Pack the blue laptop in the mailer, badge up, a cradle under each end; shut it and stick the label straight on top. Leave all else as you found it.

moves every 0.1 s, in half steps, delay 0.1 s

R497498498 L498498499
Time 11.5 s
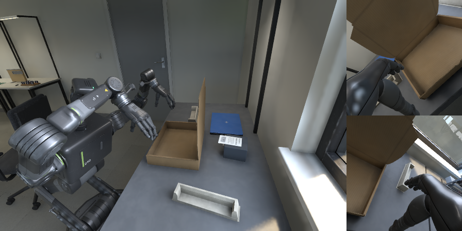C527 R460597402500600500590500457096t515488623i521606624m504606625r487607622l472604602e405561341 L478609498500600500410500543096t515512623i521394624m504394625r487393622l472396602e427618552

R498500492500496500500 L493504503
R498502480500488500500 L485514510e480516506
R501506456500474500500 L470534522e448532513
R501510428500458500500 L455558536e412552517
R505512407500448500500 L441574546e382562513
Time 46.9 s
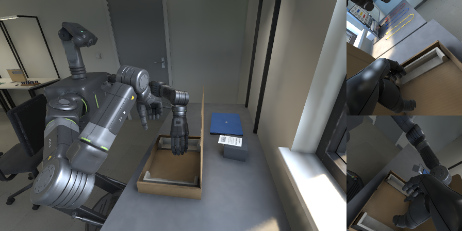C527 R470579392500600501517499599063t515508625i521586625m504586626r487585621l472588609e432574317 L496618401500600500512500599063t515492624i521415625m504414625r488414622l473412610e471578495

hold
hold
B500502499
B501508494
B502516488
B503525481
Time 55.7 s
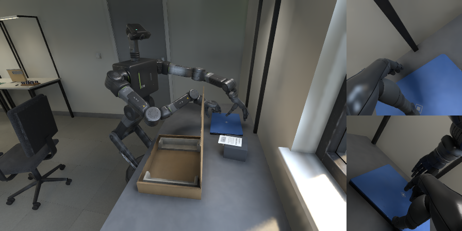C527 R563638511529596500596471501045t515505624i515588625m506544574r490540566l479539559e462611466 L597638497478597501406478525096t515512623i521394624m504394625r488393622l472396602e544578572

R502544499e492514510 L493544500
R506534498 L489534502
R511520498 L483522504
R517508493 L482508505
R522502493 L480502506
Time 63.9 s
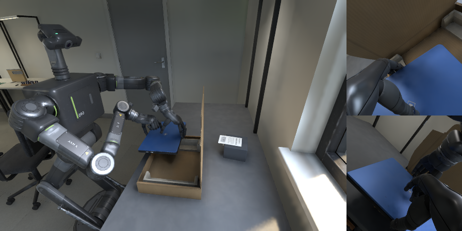C527 R464627450527596502596473504053t516498624i515588625m506544574r490540566l479539559e417619376 L489626439480598499404481521096t515512623i521394624m504393625r488393621l472396602e459577523

B497481507
B499489504
hold
hold
hold
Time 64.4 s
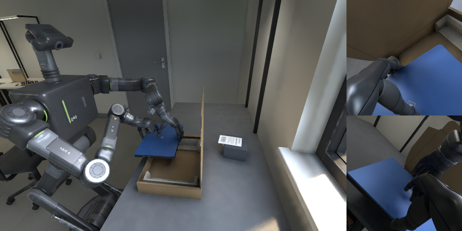C527 R461627444527596503596473507053t516498624i515588625m506544574r490540566l479539559e415619369 L486626433480598498404481519096t515512623i521394624m504393625r488393621l472396602e454577517

Lm500520501
Li499526505
hold
Lr499506502
Li499525505
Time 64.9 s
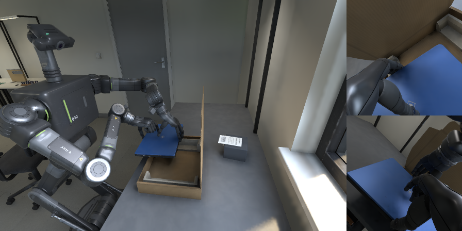C527 R461627444527596503596473507053t516498624i515588625m506544574r490540566l479539559e415619369 L486626434480598498404481519096t515512623i521394624m504393625r488393621l472396602e454577517

hold
hold
hold
Li499525505
Li499524505r500507502
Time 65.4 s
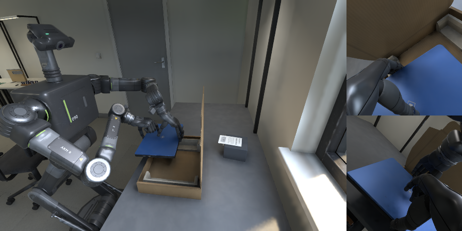C527 R461627444527596503596473507053t516498624i515588625m506544574r490540566l479539559e415619369 L486626434480598498404481519096t515512623i521393624m504393625r487393622l472396602e454577517

hold
Lm500521501
hold
hold
Li499523505r501507501
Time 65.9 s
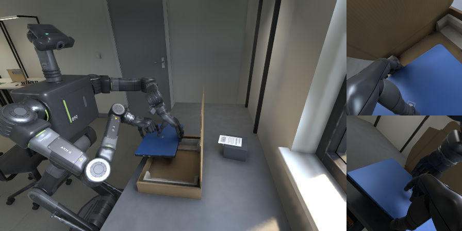C527 R461627444527596503596473507053t516498624i515588625m506544574r490540566l479539559e415619369 L486626434480598498404481519096t515512623i521393624m504393625r487393622l472396602e454577517

hold
hold
hold
hold
Li499523505
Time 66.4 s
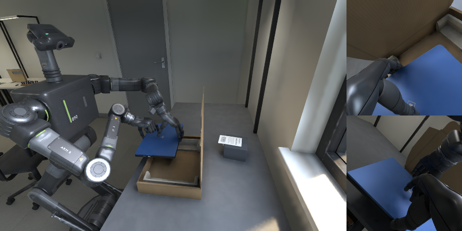C527 R461627444527596503596473507053t516498624i515588625m506544574r490540566l479539559e415619369 L486626434480598498404481519096t515512623i521393624m504393625r488393621l472396602e454577517

hold
R520488486 L476502495
R523488481 L480502490i499522505m500522501
R527488472t491542494 L484504481
R533490461 L490504471r500507502
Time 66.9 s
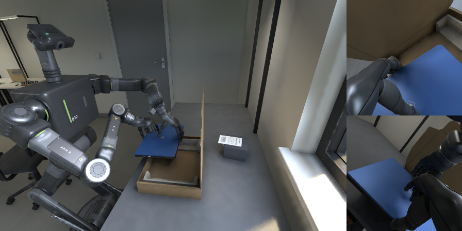C527 R462627444527596503596473507053t516498624i515588625m506544574r490540566l479539559e415619368 L487626433480598498404481519096t515512623i521393624m504393625r488393621l472396602e454577516

R537490450 L495506462
R540488445 L497506456
R542488443501500494500 L499506453503500504500
R542488443 L499506453
R541488441e496484448 L499506453
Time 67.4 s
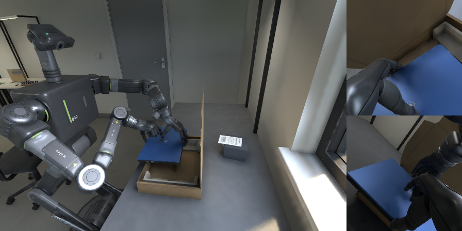C527 R466627434527596504596473506053t516498624i515588625m506544574r490540566l479539559e414618360 L492628423480598499404480518096t515512623i521393624m504393625r487393622l472396602e456578507

R541488441e495482446 L498504451503500504500i499521505
R541488441e492482449 L498504451
R542488443501500494500e491484453 L498504451m500523501
R540488445 L497504454
R540488447 L496504458
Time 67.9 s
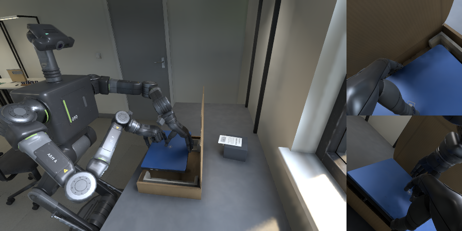C527 R472628423527596505596473506053t516498624i515588625m506544574r490540566l479539559e411616350 L497629412479598500404480518096t515512623i521393624m504393625r487393622l472396602e458578494

R536486456 L493502465
R532486465 L489502474
R525486474 L482500483503500504500
hold
L476500495
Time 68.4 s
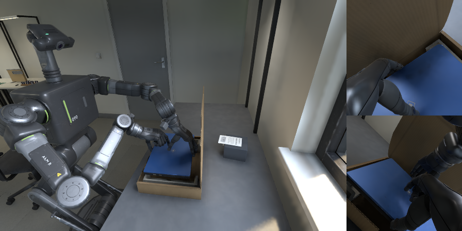C527 R475628417527596505596473506053t516498624i515588625m506544574r490540566l479539559e409615344 L500630407479598500404480517096t515512623i521393624m504393625r487393622l472396602e459578486

L475500497500502502500m501523500
Li500521505
hold
hold
hold
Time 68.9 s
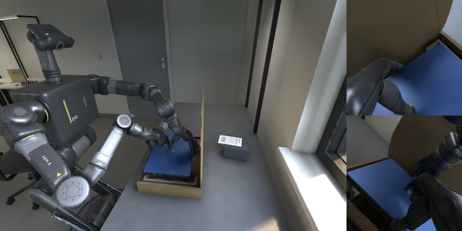C527 R475628416527596505596473506053t516498624i515588625m506544574r490540566l479539559e409615344 L500629406480598500404480518096t515512623i522393624m504393625r488393622l472396602e459578486

Rt492542494
Lm500524501
hold
Li499520505
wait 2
Li498520505
Lm500524500
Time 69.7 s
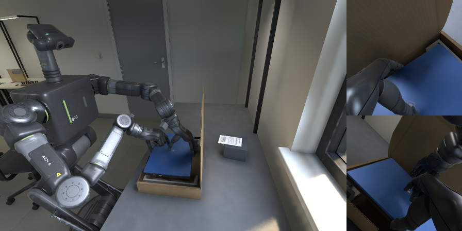C527 R475628416527596505596473506053t516498624i515588625m506544574r490540566l479539559e409615344 L500629406480598500404480518096t515512623i522392624m504393625r488393622l472396602e459578486

hold
R522488489 L479502496i499521505
R524490489 L483504495
R530496488 L487510495
R534504487496500493500 L489514494499502504500i499520505
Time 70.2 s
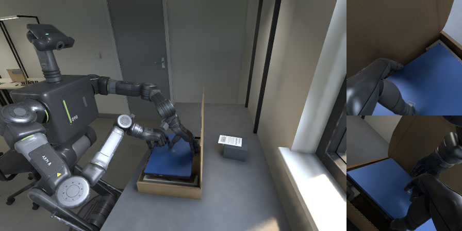C527 R476629416527596505596473506053t516498624i515588625m506544574r490540566l479539559e409615344 L501630406480598500404480518096t515512623i521393624m504393625r487393622l472396602e459578486

R532512487 L489522494
R530518486 L485530495
R524522487 L479536496501500504500
R522522487 L477536496e497512495
R522516487 L475534495
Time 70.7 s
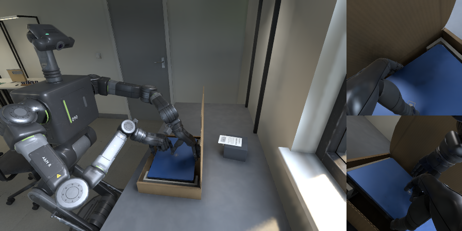C527 R478635416527596504596473507053t516498624i515588625m506544574r490540566l479539559e407617344 L504636406480598499404480518096t515512623i521393624m504393625r487393622l472396602e458581484

R522512487 L475528497
R522508485 L473526497m500525500
R522506487e503494493 L473522497
R522500487 L473520497i500521505
R522496487 L475514495
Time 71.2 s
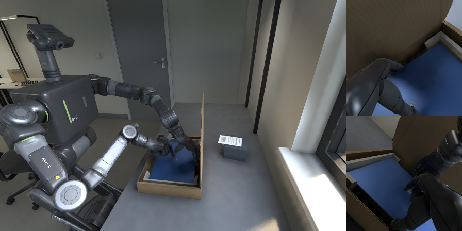C527 R478642416527596504596473507053t516498624i515588625m506544574r490540566l479539559e405619344 L504643406480598499404480518096t515512623i521393624m504393625r487393622l472396602e457583484

L475508495
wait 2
Lr501507501
hold
Li499520505
hold
Lm501525501
L473506497
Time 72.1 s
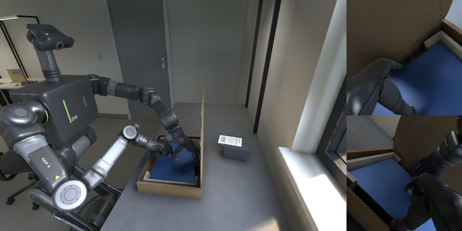C527 R479643416526596504596473507053t516498624i515588625m506544574r490540566l479539559e405619344 L504644406480598499403481518096t515512623i521393624m504394625r488394621l472396602e457584484

R520490488497500495500
R516490489 L475506495
R512492489499502496500 L478506494r500506502
R504492491500500498500 L483506495
R500492492500500500500t493540494 L487506495m500523500
R496494493498500502500 L489506494
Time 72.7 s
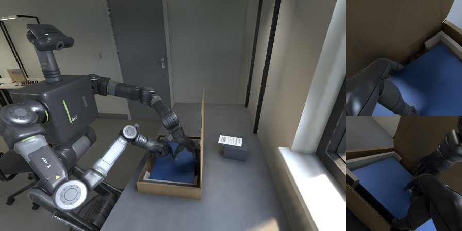C527 R477643416524597505597476506048t514502624i515588625m506544574r490540566l479539559e405619344 L505644406480598499404481518096t515512623i521396625m504397626r488396622l472396602e457584483

R495494493499500504500t495535494 L491506494m500519500r500502500
R493492495501500504500 L493506495i500514503m500517500r499500500
R495490495500500502500t497528495 L493506495i500511502m500514500r500496499
R497490496 L493504495i500508502m500511500r500495499
R501490496500498500500t497521496 Li500506501m501509500r500496499
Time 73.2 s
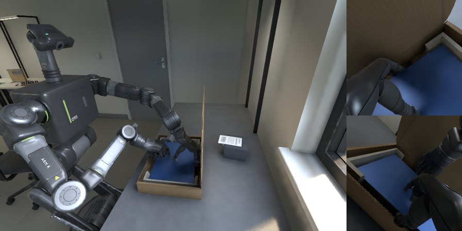C527 R474644416519598505598480505035t511515623i515588625m506544574r490540566l479539559e404619344 L506644405480598499404480518094t515512623i521403627m504403626r487398623l472396602e457584481

Rt498518496 Li501504501m501507500
Rt501514497 Li501502501m501505500
Rt499513498 Li501501500m501503500r500499500
Rt499510498 Li501500500m501502500
Rt500508499 Li500499500m501501500
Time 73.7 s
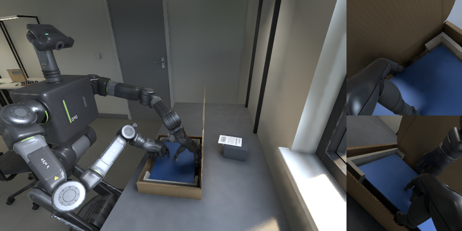C527 R474644416519598506598481506033t512517624i515588625m506544574r490540566l479539559e404619343 L506644405479598499404480518096t515512623i521401626m504402626r487393622l472396602e457584481

Rt500506499 Li500498499m501499500
R504488497500500500500t501504500 L493498497i500498499m501498500
R504484497501500504500t501503500 L496492499i500498499m501498500
R502472500499500506500t501501500 L496476499i500497499m501498500
R502460500500500508500t501500500 L496460501i500497499m501498499
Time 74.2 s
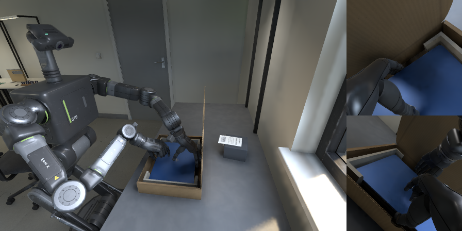C527 R474643416517598506598483506036t514514624i515588625m506544574r490540566l479539559e404619343 L505644404478598500404479518096t515512623i521397625m505397626r487393622l472396602e457584481

R498446500501500506500t501497500 L494442501
R494430501t501492500e529472500 L488428502m499498500
R484420503499500496500t501491500e529470500 L478420504i500499500m499498500
R476416505498500490500 L467420509m499498500
R475428507497500486500 L465432509e506464521
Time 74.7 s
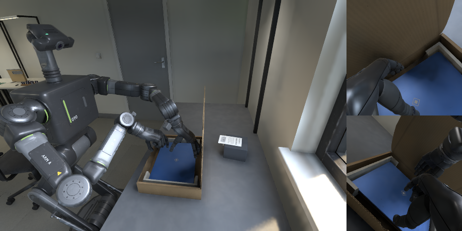C527 R473627416516599506598484506043t515508624i515588625m506544574r490540566l479539559e410613344 L502628405478598500404479518096t515512623i521394624m504395625r487393622l472396602e458578483

R479446506498500488500 L469450506
R486472503496500493500 L482472504
R494488501 L492488502
R498496500500500500500
hold
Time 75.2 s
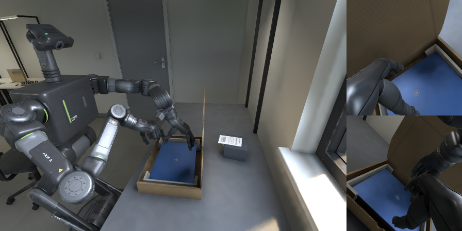C527 R470618417523597504597477506044t515506624i515588625m506544574r490540566l479539559e413610345 L497619406478598500404479518096t515512623i521394624m504394625r487393622l472396602e459572486

hold
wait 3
R498500502
hold
R498498502
hold
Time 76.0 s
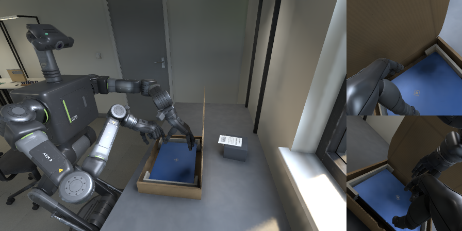C527 R470618417523597504597477506044t515506624i515588625m506544574r490540566l479539559e413610345 L497619406478598500404478518096t515512623i521394624m504394625r487393622l472396602e459573487

hold
hold
hold
L498498502
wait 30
Rt500498501i500502501m500500504r500500501
Rt500493501i502508501m499502518r500499512l500500502
Rt500491500i504510500m498520540r498509537l501500523
Rt500488499i505514498m498553545r497536553l497520545
Rt500490499m499553531r496561542l493555542
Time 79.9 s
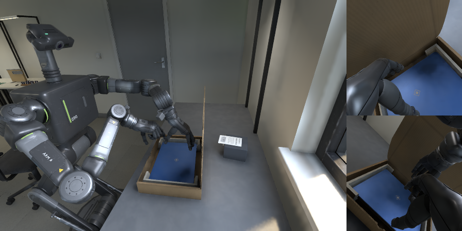C527 R470618417523597504597477506056t515500625i517595626m505546595r490538581l480537565e413610345 L497619406478598500404478518096t515512623i521394624m504394625r487393622l472396602e459573487

Rt500492498i502506499r498554519l490561520
Rt500495499i501502500m500516500r501533501l494544499
Rm500510499r501518498l500517495
Rr500516497 Lt500507498
Rm500504500r499517496l502503498 L494498499t500509498
